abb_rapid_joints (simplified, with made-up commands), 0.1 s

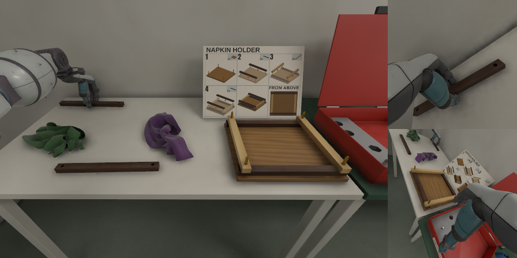R joints 152 92 -93 103 111 -78 -26, 605 -553 228, 1 0 -100, 77 64 1, 119, tips 21 -12 152, 30 128 154, 6 128 155. L joints 122 32 -77 26 85 -54 -10, 1075 492 21, 0 0 -100, -100 3 0, 36, tips 22 -30 154, 30 -86 155, 6 -86 155. Torso joints 267. Base. Head 0 35. Camera 270 0 432, 81 0 -58, 0 -100 0
T_ROB_R: MoveAbsJ [152.4,91.9,-93.1,102.7,111.1,-78.5,-26.4], v10, fine, tool0;
T_ROB_R: g_MoveTo 119.0;
T_ROB_R: Set_thumb [21.5,-12.1,152.2];
T_ROB_R: Set_index [29.8,128.3,154.0];
T_ROB_R: Set_middle [5.6,128.5,154.7];
T_ROB_L: MoveAbsJ [121.8,31.9,-77.3,26.5,84.8,-54.3,-9.9], v10, fine, tool0;
T_ROB_L: g_MoveTo 35.8;
T_ROB_L: Set_thumb [21.6,-29.9,153.6];
T_ROB_L: Set_index [29.9,-86.3,154.9];
T_ROB_L: Set_middle [6.0,-85.9,154.9];
Set_torso [267.1];
Set_base [0.0,0.0,0.0];
Set_head [0.0,35.5];

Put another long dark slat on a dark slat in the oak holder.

T_ROB_R: Set_thumb [21.4,-12.5,152.7];
T_ROB_R: Set_index [29.8,128.4,154.0];
T_ROB_R: Set_middle [5.7,128.4,154.6];
T_ROB_L: MoveAbsJ [122.6,32.0,-80.6,26.3,87.7,-53.6,-9.9], v150, fine, tool0;
T_ROB_L: g_MoveTo 35.4;
T_ROB_L: Set_thumb [21.7,-29.9,153.6];
T_ROB_L: Set_index [29.8,-86.5,155.0];
Set_base [0.1,0.0,0.0];
